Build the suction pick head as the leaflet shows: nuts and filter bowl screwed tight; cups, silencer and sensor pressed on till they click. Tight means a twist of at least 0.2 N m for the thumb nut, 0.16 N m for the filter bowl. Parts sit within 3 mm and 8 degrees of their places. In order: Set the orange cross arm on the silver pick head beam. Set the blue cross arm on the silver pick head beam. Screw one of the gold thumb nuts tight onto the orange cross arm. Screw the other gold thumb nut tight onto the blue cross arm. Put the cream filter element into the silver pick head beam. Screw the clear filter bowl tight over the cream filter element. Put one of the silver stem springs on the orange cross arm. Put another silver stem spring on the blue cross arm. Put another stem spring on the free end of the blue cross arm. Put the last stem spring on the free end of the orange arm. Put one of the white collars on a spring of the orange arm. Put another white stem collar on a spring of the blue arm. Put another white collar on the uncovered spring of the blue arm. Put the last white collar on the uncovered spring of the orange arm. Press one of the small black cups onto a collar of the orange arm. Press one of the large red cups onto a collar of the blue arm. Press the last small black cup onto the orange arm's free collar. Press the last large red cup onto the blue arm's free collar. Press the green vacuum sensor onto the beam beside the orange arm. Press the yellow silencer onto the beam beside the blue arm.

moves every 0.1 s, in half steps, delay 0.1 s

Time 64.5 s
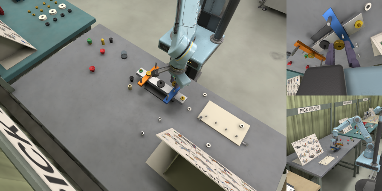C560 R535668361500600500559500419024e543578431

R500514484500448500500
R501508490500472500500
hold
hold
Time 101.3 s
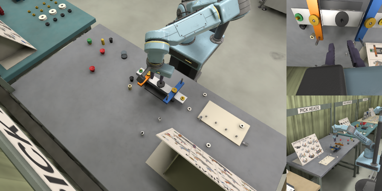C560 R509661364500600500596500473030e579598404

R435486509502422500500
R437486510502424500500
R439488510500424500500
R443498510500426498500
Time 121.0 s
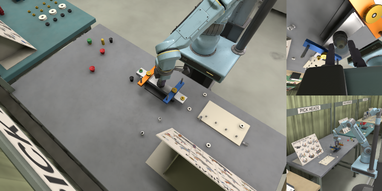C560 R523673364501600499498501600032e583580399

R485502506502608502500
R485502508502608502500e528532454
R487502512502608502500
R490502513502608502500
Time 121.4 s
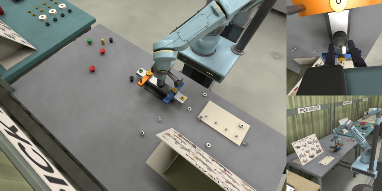C560 R520673365500600499571500570032e588586391

R494500515502610502500
R496500517502608502500
R500500516502608502500
R502500516502608502500e532552453
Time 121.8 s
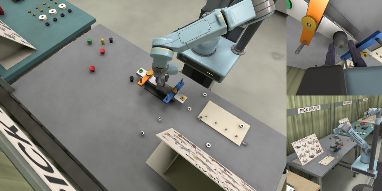C560 R519674368500600499600500495032e594594382

R506500515500608502500e532556453
R510500515500610502500e530558456
R511500511500606502500e529560458
R513500508500608502500
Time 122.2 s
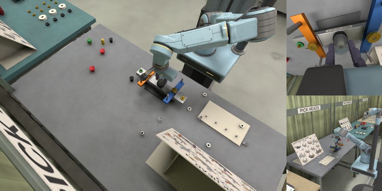C560 R520674371500600499564499424032e600606373

R515500506500608502500
R516500502500606502500
R516500500500604502500
R516500498500598502500
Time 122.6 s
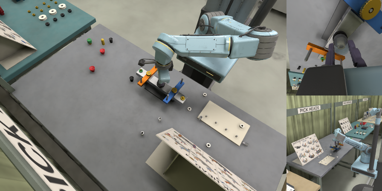C560 R523674372501600499488499401032e605620365

R512500496500576502500e508576471
R509500495500556502500e502580471
R506500497500528502500e500550484
hold
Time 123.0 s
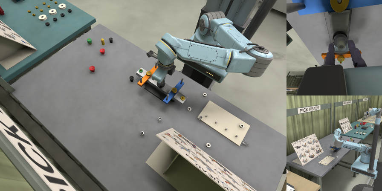C560 R525674372500600499440500420032e605634360

hold
hold
R502500498502498502511
hold
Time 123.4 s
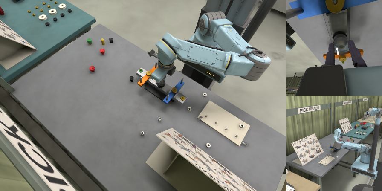C560 R525674372500600500439500421032e605634360

hold
R500500500500498500500
R498500502500488500500e498498500
R499500508500468500500
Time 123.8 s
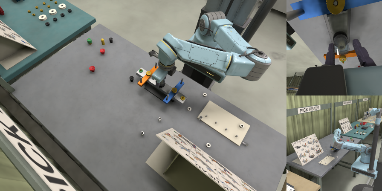C560 R526674372500600500442500419043e606634360

R495502511500444500500
R489500509500418498500
R482500504502404498500e486442520
R480500501502396500500
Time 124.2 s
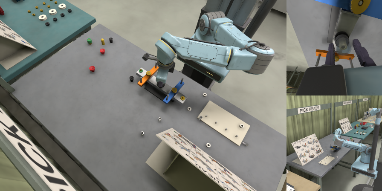C560 R523674374500600500495500400043e604624364

R481500496500394500500
R481498494500392498500
R483498490500390498500
R486500486500390500500
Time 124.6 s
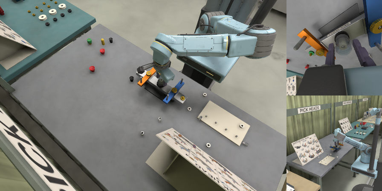C560 R519674372500600500569500427043e600610371

R490500483500390500500
R492500483502394498500
R497498480502392498500e477454537
R501498480500392500500e479456537
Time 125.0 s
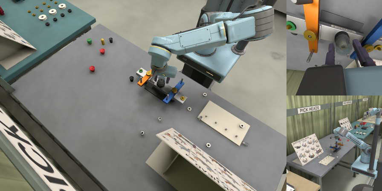C560 R518674368500600500600500502043e594598379

R506500481500394500500e481458539
R508500483500392498500e477460539
R512500486500392498500
R515500488500394500500
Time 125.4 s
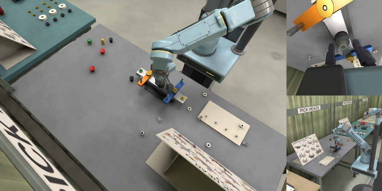C560 R520674365500600500567500575043e590589388

R517500492502392500500
R517500494502392498500
R520500497500390498500e481472539
R521500503500392500500e485474536
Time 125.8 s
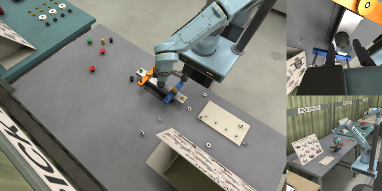C560 R523674363500600500491500600043e585582397

R519500508502392500500e483474539
R515498510502394498500e479476539
R514500512500394498500e481480539
R512500517500390498500e481480539
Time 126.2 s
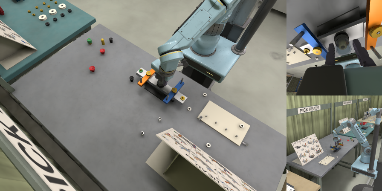C560 R527674365500600500421500561043e581577405

R508500517500390500500
R505500520500392500500
R501500520500394498500
R494500519500392498500
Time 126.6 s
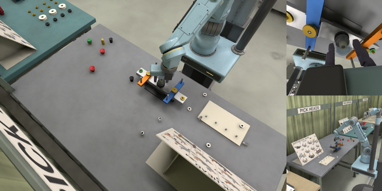C560 R528674369500600500401500483043e576574413

R492500517500392498500
R490498515500396500500e481494521
R487498510500412500500e484498514
R488500502500432500500e483502508
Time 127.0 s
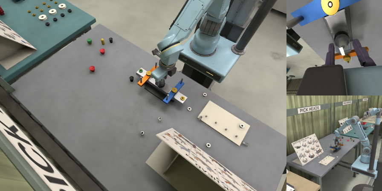C560 R526673372500600500440500420043e571572417

R490502497500458498460e486502504
R496500499500482498460
R498500498500496500460
hold
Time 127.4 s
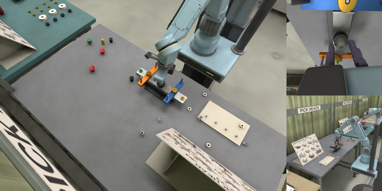C560 R525674372500600500457500410033e569573418

hold
hold
R500500498500512500500
R501500496500532500500
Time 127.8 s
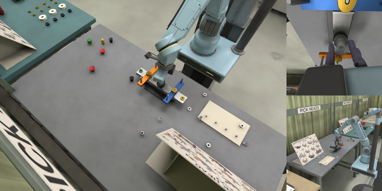C560 R525674372500600500454500411033e569573418

R505500493500558502500
R507500491500584502500
R506500487498600502500
R504500485500606502500
